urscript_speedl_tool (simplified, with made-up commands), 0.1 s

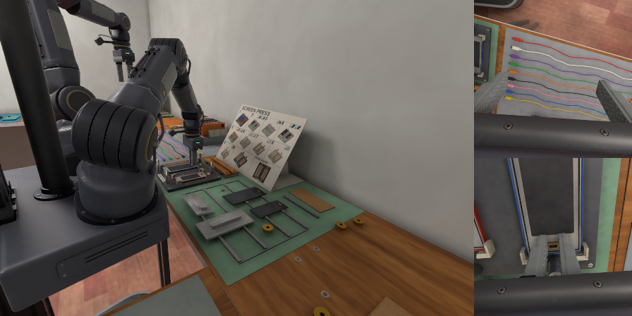R -183 379 938, -1 100 0, -56 0 83, 13. L -495 43 1059, 0 100 0, -70 0 72, 110. Base. Camera 408, 1 35 94, 100 -4 0

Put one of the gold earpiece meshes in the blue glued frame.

right: speedl(in_tool([0.000, 0.000, 0.000, 0.00, 0.00, 0.00]), a=5)
right: rq_move(189)
left: speedl(in_tool([0.000, 0.000, 0.000, 0.00, 0.00, 0.00]), a=5)
left: rq_move(0)
set_base([0.000, 0.000, 0.00])
